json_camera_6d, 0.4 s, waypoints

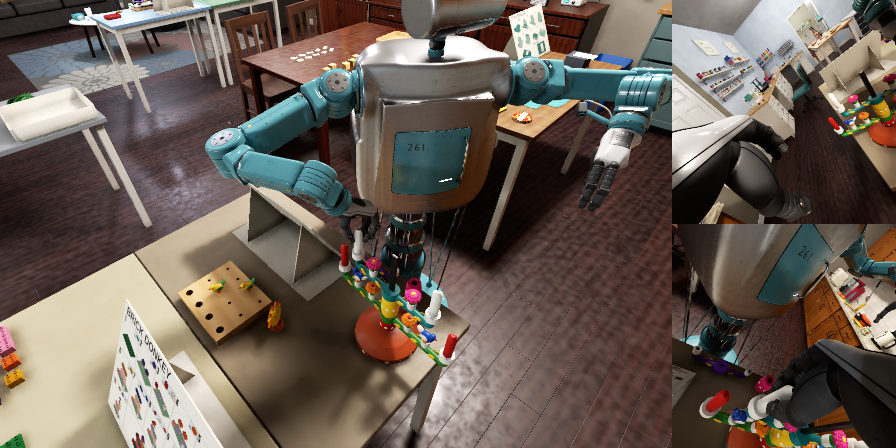R 53 29 878, 2 75 66, 91 -28 30, 13, tips 15 31 125, 21 58 126, 4 60 125. L 514 -57 754, -12 85 51, 50 -39 78, 63, tips 15 -8 125, 22 -86 126, 4 -86 126. Base. Camera 1628, -3 -74 -67
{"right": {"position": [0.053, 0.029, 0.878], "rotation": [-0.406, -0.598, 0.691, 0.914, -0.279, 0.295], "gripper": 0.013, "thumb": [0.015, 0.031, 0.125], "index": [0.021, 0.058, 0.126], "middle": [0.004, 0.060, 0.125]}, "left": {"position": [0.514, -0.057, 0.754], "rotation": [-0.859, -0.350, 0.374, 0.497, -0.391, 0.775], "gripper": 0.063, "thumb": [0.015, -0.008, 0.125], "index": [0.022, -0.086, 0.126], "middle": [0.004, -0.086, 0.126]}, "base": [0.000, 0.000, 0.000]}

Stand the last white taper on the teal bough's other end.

{"right": {"position": [0.052, 0.020, 0.867], "rotation": [-0.406, -0.599, 0.691, 0.914, -0.279, 0.295], "gripper": 0.019, "thumb": [0.015, 0.028, 0.125], "index": [0.021, 0.062, 0.126], "middle": [0.004, 0.064, 0.125]}, "left": {"position": [0.448, -0.018, 0.791], "rotation": [-0.848, -0.497, 0.182, 0.445, -0.484, 0.753], "gripper": 0.067, "thumb": [0.015, -0.006, 0.125], "index": [0.022, -0.088, 0.126], "middle": [0.004, -0.088, 0.126]}, "base": [0.000, 0.000, 0.000]}
